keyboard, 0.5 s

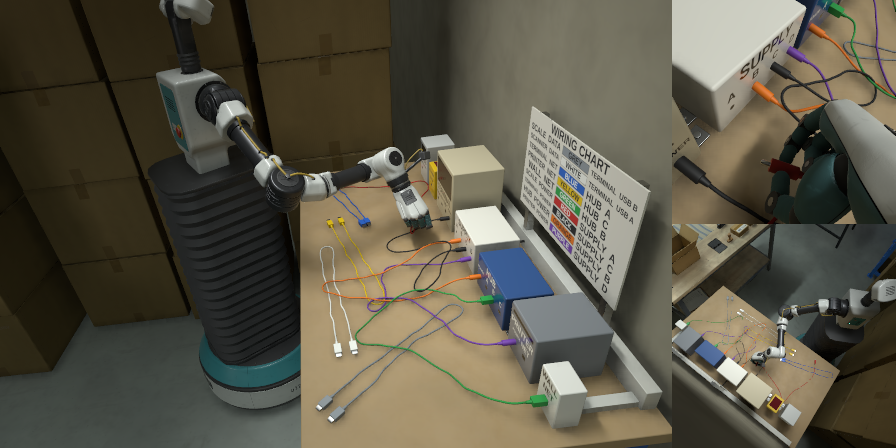R 187 762 1158, 27 93 23, 27 15 -95, 2, tips 18 33 106, 19 55 108, 7 45 62, -10 43 56, -22 42 51. Base. Camera 1658, -6 53 84, 99 10 0

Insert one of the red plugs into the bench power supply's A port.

> d3 r1 s26 e9 j1 x2 thumb 0 -1 1
